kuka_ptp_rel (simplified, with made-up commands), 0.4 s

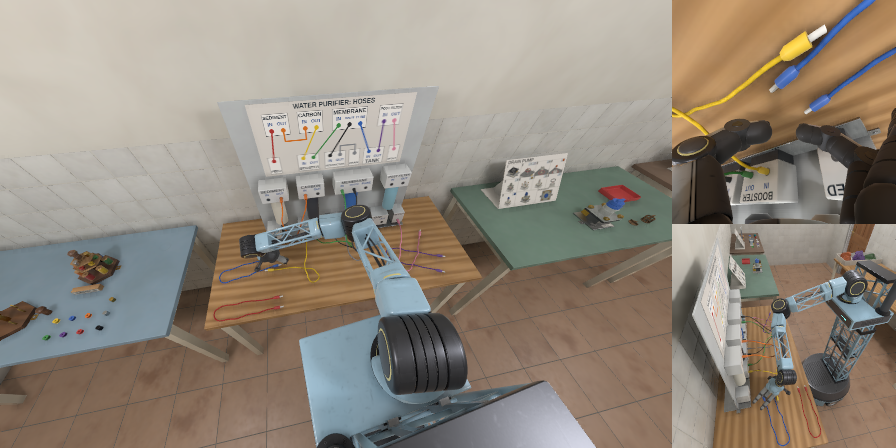R joints 12 107 76 91 -129 93 42, 714 299 856, 32 -30 -90, 73 68 3, 27, tips 0 -26 158, 30 125 157, 0 24 160, -30 125 157. Torso joints 740. Base. Head -16 50. Camera 14 182 1887, 62 -18 -77, -28 -96 0

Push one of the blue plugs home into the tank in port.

PTP_REL {A1 -7.70, A2 1.20, A3 3.49, A4 -14.77, A5 1.33, A6 3.26, A7 7.00}
GRIP(26.7)
